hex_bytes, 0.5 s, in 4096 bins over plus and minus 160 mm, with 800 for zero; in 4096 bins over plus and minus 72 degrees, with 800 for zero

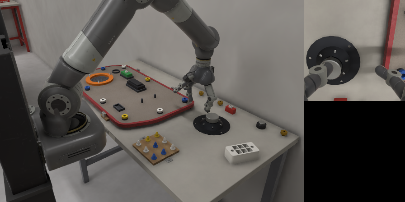R 194 558 992, -2 100 2, -57 -3 82, 80, tips 0 -53 176, 30 124 158, 0 50 178, -30 123 159. Base. Camera 1516, -1 48 87, 100 2 0

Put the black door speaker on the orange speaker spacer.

6AA5568BD7FA7F780B79F800800800800800800800800800800800800800800800
